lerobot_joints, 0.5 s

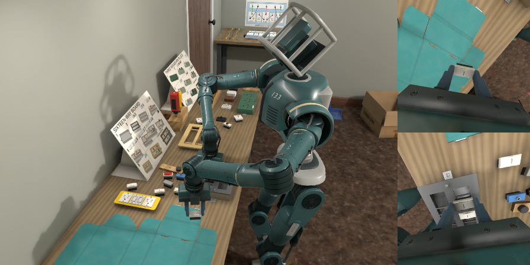R joints 85 7 -111 96 -97 69 19, 371 34 79, 0 0 -100, 95 -31 0, 44. L joints 97 59 -113 102 -90 72 -48, 447 308 140, 0 0 -100, -100 0 0, 44. Torso joints 473. Base. Camera 467 1213 1047, -4 -85 -53, -100 5 -2
{"right_j1.pos": 85.4, "right_j2.pos": 6.5, "right_j3.pos": -110.9, "right_j4.pos": 95.7, "right_j5.pos": -96.9, "right_j6.pos": 69.2, "right_j7.pos": 19.1, "right_grip.pos": 40, "left_j1.pos": 96.6, "left_j2.pos": 59.5, "left_j3.pos": -113.2, "left_j4.pos": 102.4, "left_j5.pos": -90.3, "left_j6.pos": 72.2, "left_j7.pos": -47.6, "left_grip.pos": 40, "t1.pos": 473.2, "forward.pos": 0.0, "left.pos": 0.0, "turn_left.pos": 0.0}

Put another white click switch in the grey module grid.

{"right_j1.pos": 84.3, "right_j2.pos": 6.2, "right_j3.pos": -111.6, "right_j4.pos": 94.7, "right_j5.pos": -97.9, "right_j6.pos": 68.4, "right_j7.pos": 18.9, "right_grip.pos": 27, "left_j1.pos": 96.6, "left_j2.pos": 59.4, "left_j3.pos": -113.2, "left_j4.pos": 102.4, "left_j5.pos": -90.3, "left_j6.pos": 72.2, "left_j7.pos": -47.6, "left_grip.pos": 27, "t1.pos": 473.2, "forward.pos": 0.0, "left.pos": 0.0, "turn_left.pos": 0.0}
